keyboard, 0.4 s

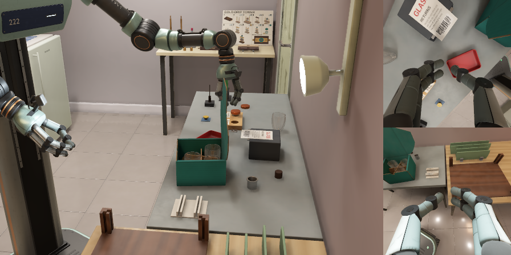R -329 477 989, 78 61 -11, -14 0 -99, 13, tips 0 -16 145, 12 15 146, -12 15 147. L 139 550 1513, 8 98 -15, -90 1 -43, 13, tips 0 15 145, 12 -14 147, -12 -14 147. Base. Camera 1521, 0 40 92, 100 1 0

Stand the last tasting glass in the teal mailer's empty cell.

R> d4 f2 s1 L> d4 f3 s1 B 92 52 4.1
